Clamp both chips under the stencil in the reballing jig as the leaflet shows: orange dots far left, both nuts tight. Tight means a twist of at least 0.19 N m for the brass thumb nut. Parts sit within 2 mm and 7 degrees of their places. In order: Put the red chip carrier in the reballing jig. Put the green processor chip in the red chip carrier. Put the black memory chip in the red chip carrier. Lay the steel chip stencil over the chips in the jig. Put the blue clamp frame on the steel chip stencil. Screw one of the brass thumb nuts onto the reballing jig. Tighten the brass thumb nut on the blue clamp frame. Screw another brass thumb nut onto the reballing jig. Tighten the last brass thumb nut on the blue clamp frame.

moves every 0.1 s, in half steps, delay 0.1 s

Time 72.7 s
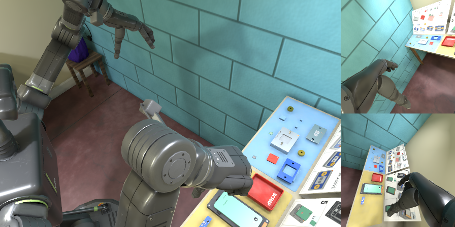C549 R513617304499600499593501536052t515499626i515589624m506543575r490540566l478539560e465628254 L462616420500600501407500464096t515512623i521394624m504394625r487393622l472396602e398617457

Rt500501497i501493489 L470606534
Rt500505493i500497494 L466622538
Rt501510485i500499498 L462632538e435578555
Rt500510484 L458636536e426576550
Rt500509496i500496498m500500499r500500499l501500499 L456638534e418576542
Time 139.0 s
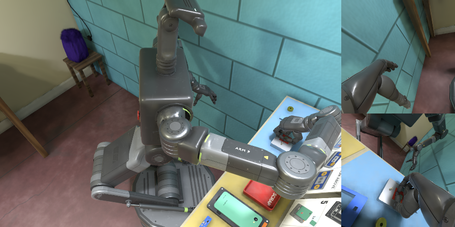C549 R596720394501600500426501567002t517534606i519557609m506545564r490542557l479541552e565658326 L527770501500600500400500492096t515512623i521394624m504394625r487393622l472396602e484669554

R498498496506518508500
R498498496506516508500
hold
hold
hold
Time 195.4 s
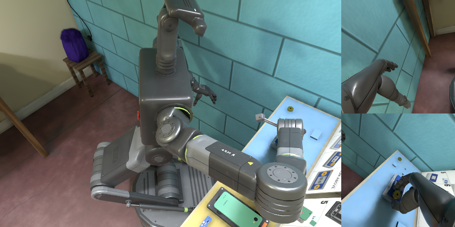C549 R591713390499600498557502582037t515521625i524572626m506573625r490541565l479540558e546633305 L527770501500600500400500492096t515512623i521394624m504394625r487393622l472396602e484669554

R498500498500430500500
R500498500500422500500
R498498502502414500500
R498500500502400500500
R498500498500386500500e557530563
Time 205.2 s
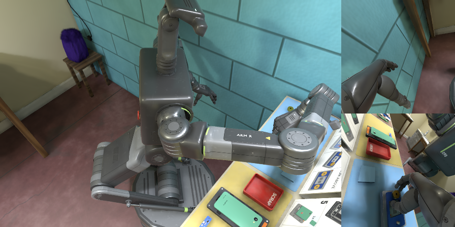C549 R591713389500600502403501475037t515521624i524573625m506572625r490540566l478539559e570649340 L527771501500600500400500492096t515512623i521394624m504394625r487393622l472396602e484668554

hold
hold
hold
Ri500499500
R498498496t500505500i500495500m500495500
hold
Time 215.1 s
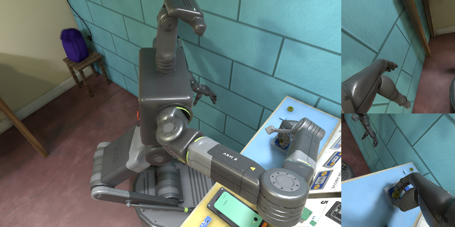C549 R591713389500600498525502597016t515530624i524561626m507561625r490541558l479541552e547638305 L527770501500600500400500492096t515512623i521394624m504394625r487393622l472396602e484668554

R498498498500560502500e493454512
R498498500500558502500e498490502
R498500500500562500500m499491496r500501499e506532492
R498500498500574500500e513562487
R500500498500586500500e524572497 Le502500500
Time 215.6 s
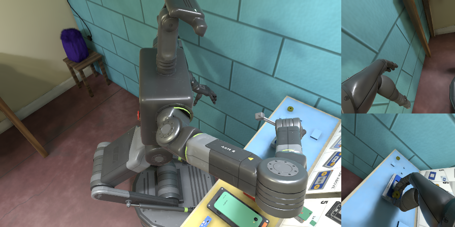C549 R591713390499600499565502576016t515530624i524561625m507561625r490542557l478542551e546631306 L527770501500600500400500492096t515512623i521394624m504394625r487393622l472396602e484669554

R500500498500600500500
R500500498498614500500
R500500498498624500500
R500498496498626500500e569498601
R498500496498626500500e564494615
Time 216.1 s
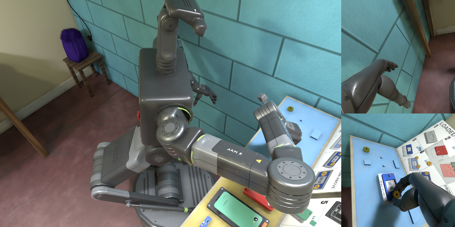C549 R592713390498600500600502496016t515530624i524561625m506561625r490543556l478542551e556640314 L527770501500600500400500492096t515512623i521394624m504394625r487393622l472396602e484668554

R498500498498626500500
R498498498498610500500e539504590
R498498498498588502500e524492573
R498498498498554502500e510480546
Rt503518495i499491497m500493497
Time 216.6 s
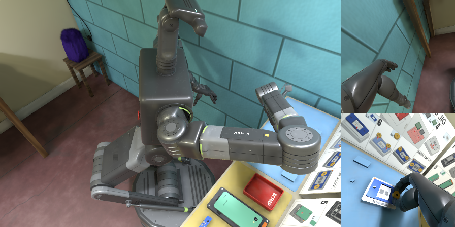C549 R592713389500600501556501417016t515530624i524561625m506561625r490543556l478542551e567639336 L528770501500600500400500492096t515512623i521394624m504394625r487393622l472396602e484668554

Rt502508498i499496499m500497499
R498500498500496502500t500499500i499500500m500501500
R498500498500478502500t500499500i499501500
R498500498500456500500t500499500i500502500m500502500
R498500498500426500500t500498500i500502500m500502500
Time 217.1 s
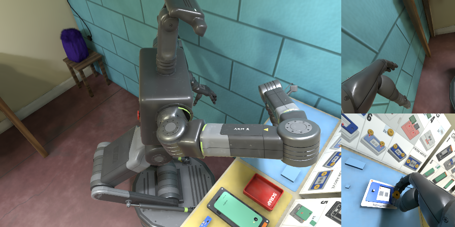C549 R592713389499600501552501414019t515528624i523562626m506562625r490543556l478542551e568638338 L527771501500600500400500492096t515512623i521394624m504394625r487393622l472396602e484669554

R500498498500400500500t500496500i500504500m500504500e468486432
R500498496500384500500t500491500i500511500m500510500r500500503l500499501
R498498498500378500500t500494500i500511499m500508500r500499504l500498505e442492395
R498498498502378500500t500497500i500507499r500498507l500499504
R500498500502378500500l500499503e429504404
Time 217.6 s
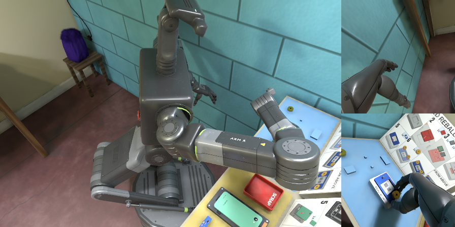C549 R592713390498600499598501479036t515521624i523572625m506571625r490542559l478540553e559636320 L527770501500600500400500492096t515512623i521394624m504394625r487393622l472396602e484669554

R500498498502388500500t500501500i500499500r500501503l500500502
R500498498502404500500i500498501r500500502e453490452
R500500498502416500500r500500502l501500502
R500498500502426500500
R502498500502432500500r500499501l500500502
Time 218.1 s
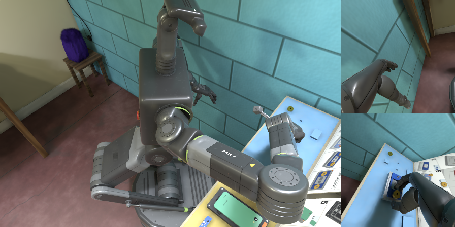C549 R591714390499600498578502562037t515521624i523573626m506572625r490541565l478540557e547635305 L527770501500600500400500492096t515512623i521394624m504394625r487393622l472396602e484668554

R502498498502436500500l500500502e497522490
R502498498502438500500e501550486
R500498498500434500500
R500498500500426500500
R498498500502418500500
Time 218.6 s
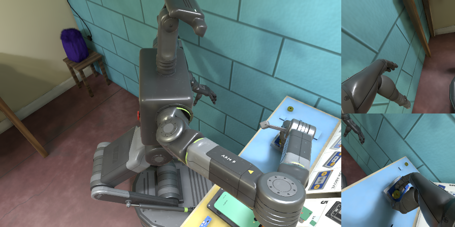C549 R591713389500600498534502594036t515521624i523572626m506572625r490540566l478540560e546641303 L527770501500600500400500492096t515512623i521394624m504394625r487393622l472396602e484669554

R498500500502406500500
R498500500500392500500e551536551
R498500502500382500500
R498498500500376500500e565512589
R500498500500376500500
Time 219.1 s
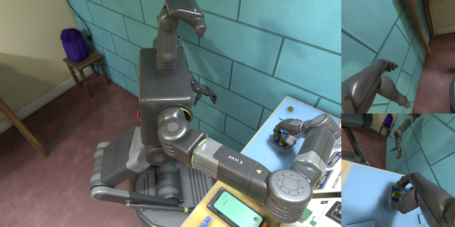C549 R591713389501600499465502593036t515521624i523572626m506572625r490540566l478540560e556651312 L527770501500600500400500492096t515512623i521394624m504394625r487393622l472396602e484668554

R500496498500376500500
R498500498498376500500e545500596
R498500498498378498500
R500498498498388498500e526486577
R500498498498404498500e517474563
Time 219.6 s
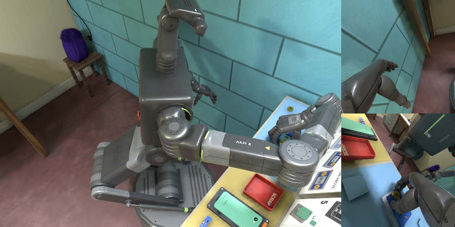C549 R591713388501600501400501507036t515521624i523572626m506572625r490540566l478540560e568652333 L527771501500600500400500492096t515512623i521394624m504394625r487393622l472396602e484669554

R500498496498436498500e508470540
R500498496498468498500
hold
hold
hold
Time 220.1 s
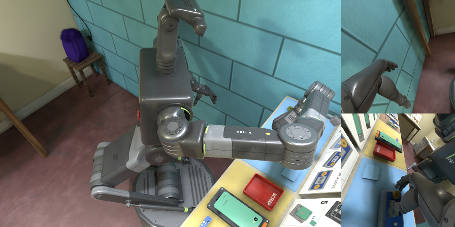C549 R592713388500600501408501461036t515521624i523572626m506572625r490540566l478540560e571648342 L527771501500600500400500492096t515512623i521394624m504394625r487393622l472396602e484669554

hold
Rt500504500i500496500m501497500
R498498496t500505500i500494500m501495500
Rt500505500i500494500
Rt500505500i500494500m500495500
Rt500504500i500494500m500495500
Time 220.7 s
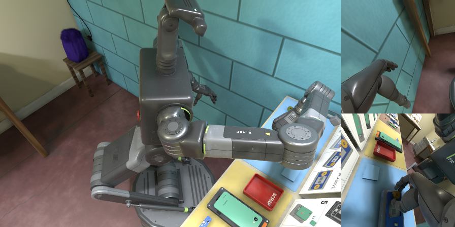C549 R592713388501600501408501461027t515526624i523567626m507568625r490540566l478540560e571648342 L527771501500600500400500492096t515512623i521394624m504394625r487393622l472396602e484669554

Rt500504500i500494500m500495500
Rt500499500i500493500m500495500
Rt500502499i500498499m500499499
Rt501510497i499495498m499497498r500501499l501500499
Rt502519495i499493497m499494497r500500497l501500497
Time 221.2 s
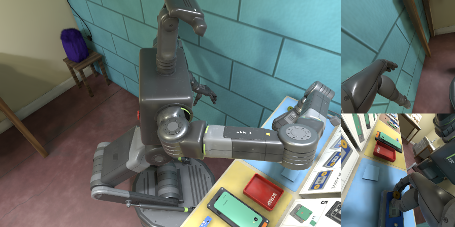C549 R591713388501600501408501461020t515527624i524561626m507563625r490540566l478540560e570648342 L527770501500600500400500492096t515512623i521394624m504394625r487393622l472396602e484668554

Rt502521494i498490497m499492497
Ri498490496m500492497r500500497l500500497
Ri498489496m500491497r500500497l500500498
Rr500500497l500500498
R498498498500506500500r500500497l501501498
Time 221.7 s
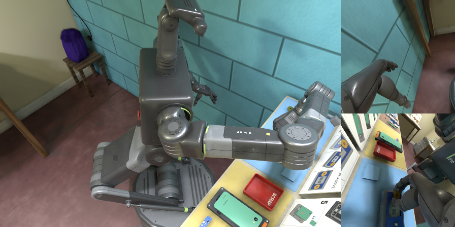C549 R592713388501600501408501461017t516530624i524561625m506562625r490540561l479540555e571648342 L527770501500600500400500492096t515512623i521394624m504394625r487393622l472396602e484668554

R498498498500530500500e497496490
R498498498500560500500r500501497l500501498
R498498498500592500500
R498498500502612500500t501517495i498491497m500494497l500500498e476508427
R498498500502622500500t501514496i498492498m500495498r499501499l500501498
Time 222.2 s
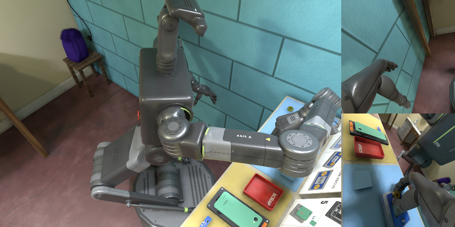C549 R591713388501600500400501505016t515530624i524560625m506562625r491541557l479541553e569649337 L527771501500600500400500492096t515512623i521394624m504394625r487393622l472396602e484669554

R498498498502624500500t502514496e455494404
R498498498500624500500r499501499
R500498498500624500500r500502499e441484409
R500498498500624500500t503516495i499491496m500493497
R500498498502622498500t503518495i498490496m500492497e436468427
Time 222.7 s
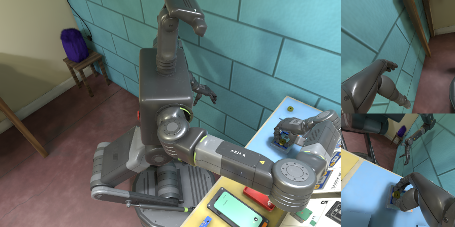C549 R591713389500600498453502588017t514530624i524561626m506562625r490542556l478542551e559648315 L527770501500600500400500492096t515512623i521394624m504394625r487393622l472396602e484668554

R502498498502606498500t504519494i498489496m500491496
R502498498502590498500
R502498498500582498500e474438493
R502498498500572498500
R500498498500564500500
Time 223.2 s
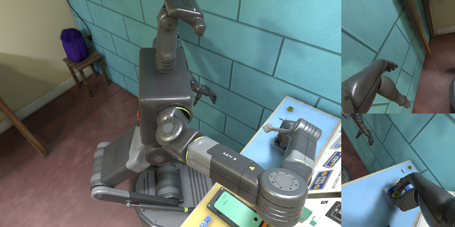C549 R591713389500600498533502594016t515531624i524561626m507562625r490543556l478542551e547638304 L527770501500600500400500492096t515512623i521394624m504394625r487393622l472396602e484668554

R500500498500558500500e495464510
R498498498500556500500e498502500
R498500498500564500500t502513496i498491497m499494498e503542486
R500500498500576500500t503514496e513560487
R502500496500588500500t504517495i498489497m499492497e526568501 Le496500500
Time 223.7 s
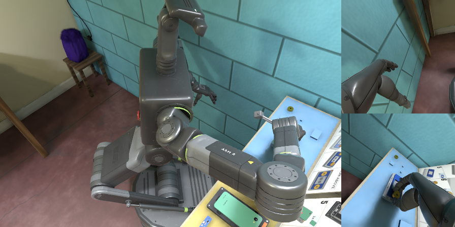C549 R591713390499600498575502567016t514531624i524561626m506563625r490543556l478542551e546633305 L527770501500600500400500492096t515512623i521394624m504394625r487393622l472396602e484669554

R502500496500600500500t504519494i497488496m500491496
R500498496500614500500
R500498496500624500500i497487495
R500498496500626500500m500492497e570494609
R500498496498626500500e562486613
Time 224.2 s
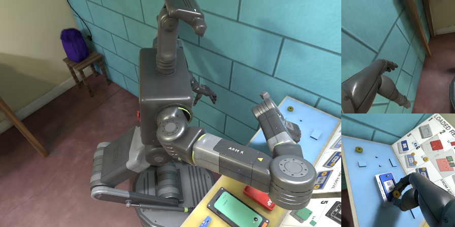C549 R592713390498600501599502483016t515531624i524561626m506562625r490543556l478542551e557642314 L527771501500600500400500492096t515512623i521394624m504394625r487393622l472396602e483669554

R498498496498624500500
R498498496498606500500e535492588
R498498496498582500500e520476569
R498498494498548500500
Rt506517495i498491497m499493497e503486522
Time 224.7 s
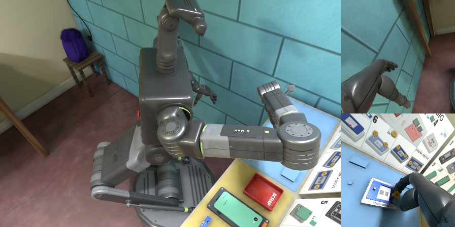C549 R593713389499600501551501414016t513530624i524560625m507562625r490543556l478542551e567639336 L527771501500600500400500492096t515512623i521394624m504394625r487393622l472396602e484669554

Rt503507498i499496499m500497499
R498498494500494500500t501500500i500501500m500501500
R498498496500476500500t501499500
R498498496500454500500t501499500i500502500m500502500
R500498496502424500500t500499500i500502500m500503500e477486449
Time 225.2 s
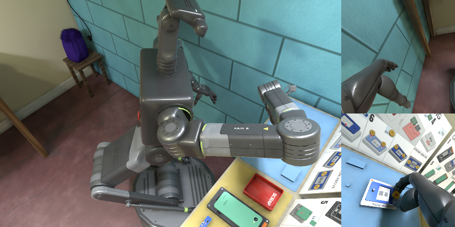C549 R592713389499600500552501415019t513528624i525561626m507563625r490543556l478542551e567637338 L527770501500600500400500492096t515512623i521394624m504394625r487393622l472396602e483669554

R500498498502398500500t500497500i500505500m500505500
R500498500500382500500t501492500i499510500m500508500r500499502l500499501e455492406
R498500500500376500500r500498506l501498505e447498399
R498498500500374500500t501497500r500498505l500498504
R498498500502376500500r500497504l501498506
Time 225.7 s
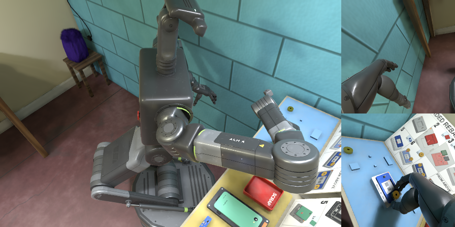C549 R592713389498600499599502489037t514520625i524571626m507571625r490541560l479540554e559635321 L527770501500600500400500492096t515512623i521394624m504394625r487393622l472396602e484669554

R500496500502388500500t501501500r500498503l500499504e440508425
R500496500504402500500r500499503l500500504e454484456
R498496500502412500500m500501501l500500502
R500496500504424498500r500501502
R502496500504432498500
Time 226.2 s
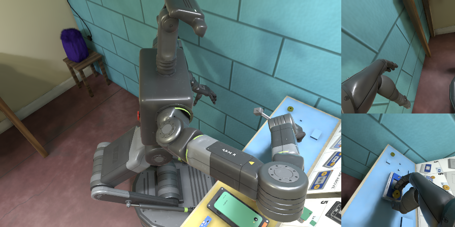C549 R591713390499600497574503568037t515521624i524572626m507573625r490539564l478539559e547633306 L527770501500600500400500492096t515512623i521394624m504394625r487393622l472396602e484669554

R502498498502438500500e499526490
R502498500500438500500r500500501e505554484
R498498500502436500500e505572482
R498500500502432500500
R498496500502448500500
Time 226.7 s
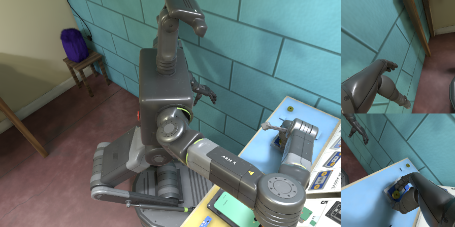C549 R591713389500600498529502596037t515521624i524572626m507573626r490540566l478539560e547641303 L527770501500600500400500492096t515512623i521394624m504394625r487393622l472396602e484669554

hold
hold
hold
hold
R500500498t500505500i500495500m500495500
Ri500494500m500494500
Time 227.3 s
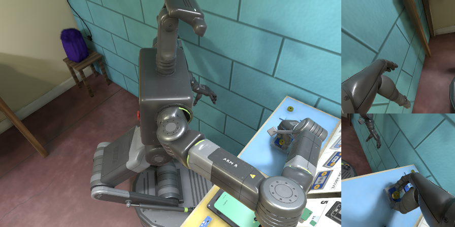C549 R591713389500600499512501599037t515521624i524572626m507573626r490540566l478539560e548646303 L527770501500600500400500492096t515512623i521394624m504394625r487393622l472396602e484669554

Rt500505500i500494500m500494500
R498500500t500505500i500494500m500494500
Rt500504500i500494500m500494500
R498500500500502500500t500505500i500494500m500494500
R498498500500514500500t500499500i500494500m500494500
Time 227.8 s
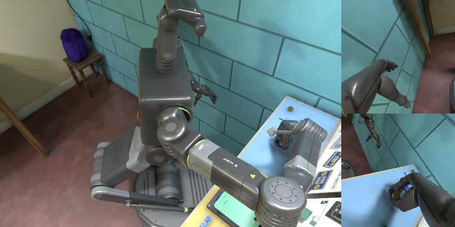C549 R591713390500600499513501599020t515527625i524563626m507563626r490540566l478539560e548646303 L527770501500600500400500492096t515512623i521394624m504394625r487393622l472396602e484669554

R498498498500530500500t501507498i499497499m499496498
R500500498500548500500t502519494i498493497m499492496r500501498l501501498
R500500498500560498500t504530489i498488495m499488493r500500497e490460501
R500498498500564498500t504527490r500500497l501500497e492468498
R500498498500566500500t503522493i498491497m499488495r500500497l500500497e496490498 Le498500500
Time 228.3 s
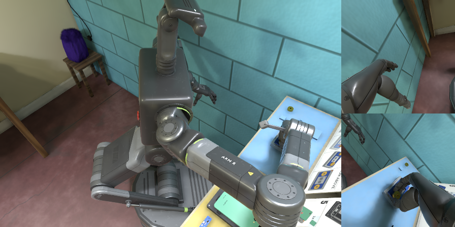C549 R590713390500600498544501590016t514530624i524559625m506562626r490540564l479540558e546641302 L527770501500600500400500492096t515512623i521394624m504394625r487393622l472396602e484669554

R502498500500570500500t504519494i498493497r500500497
R502498500500570500500t506520493i498492497m499487494r500500497l500500498
R502498500500570500500t508523491i498491496m500486493r500500497l500501498
R502498500502568500500t510526490i497490496m500484492l500501498
R502498502500556498500t512527490i497489496m499483492r500501497l500501498
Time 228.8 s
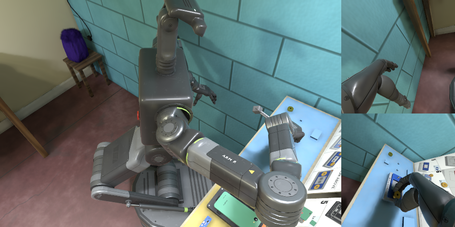C549 R591713390499600499585502552015t508531623i525558624m507563625r490540559l479540554e547641304 L527770501500600500400500492096t515512623i521394624m504394625r487393622l472396602e483669554

R502498500500542498500t514527490i497490496l500501498
R502498500500526500500t517528489l500501498
R502498496t510528489i498493497r499501499
Rt504527489
Rt494515494i498491497m500484493r499502499
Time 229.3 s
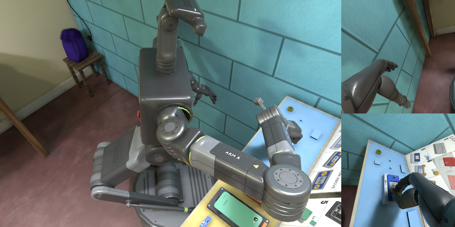C549 R592713392500600500596500530000t525545619i523555623m505560625r490541557l478542551e552642308 L527771501500600500400500492096t515512623i521394624m504394625r487393622l472396602e483669554

hold
Rt495510496i499492497m500487494r500501500
Rt493497501i500502500m500497498r500500503l501499503
Rt490482504i501514502m500508500r500498508l501498507
Rt490476504i501514501m500512500r500499506l500498505
Rt488473504i501513501m500512500
Rt488478502m500506500r500500502l500500502
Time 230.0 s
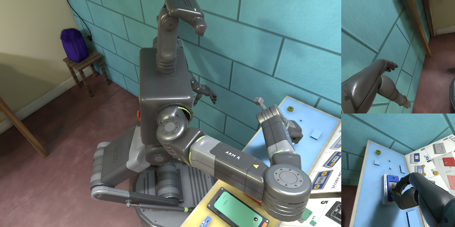C549 R592713392500600500596500529017t523535622i523566625m506567625r490541562l479540557e552642308 L527770501500600500400500492096t515512623i521394624m504394625r487393622l472396602e483669554

Rt496493500r500500502
Rt501502500r500500502
Rt502505500l501500501
Rt502504500r500499501
hold
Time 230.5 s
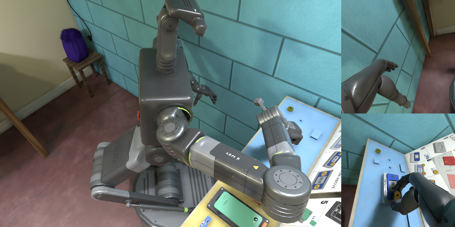C549 R591713391499600499596501529038t514519624i524572625m506573625r490541565l478540559e551642308 L527770501500600500400500492096t515512623i521394624m504394625r487393622l472396602e483669554

Rr500499501
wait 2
R500498496500480500500e487492489
R502498496500458500500
R502498494500440500500
R500500494500430500500e475484477
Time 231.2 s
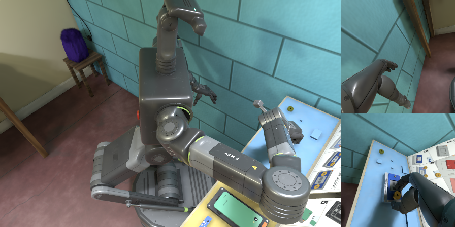C549 R591713391499600499591501541037t515521624i524572625m506573625r490540566l479539559e550641306 L527770501500600500400500492096t515512623i521394624m504394625r487393622l472396602e483668554

R500498494500426500500
R502496496500428500500
R502496500502432500500e495514490
R500496500502432500500e504546492
R498498498502434500500
